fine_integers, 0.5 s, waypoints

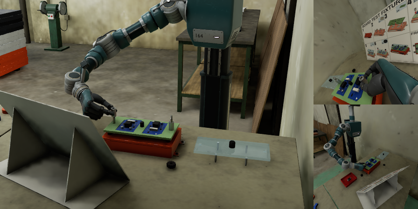R 587 -160 114, -24 90 -37, 97 25 -2, 5, tips 15 32 124, 16 59 125, 7 46 63, -10 43 56, -22 42 51. Base. Camera 1604 543 624, -83 -43 -37, -46 89 0
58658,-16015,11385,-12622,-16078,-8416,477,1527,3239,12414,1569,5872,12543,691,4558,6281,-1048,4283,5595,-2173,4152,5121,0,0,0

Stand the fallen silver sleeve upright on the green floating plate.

58661,-15999,8628,-12625,-16074,-8416,0,1618,4609,12014,1769,4595,12148,684,4505,6308,-1024,4269,5583,-2129,4149,5130,-1,1,0
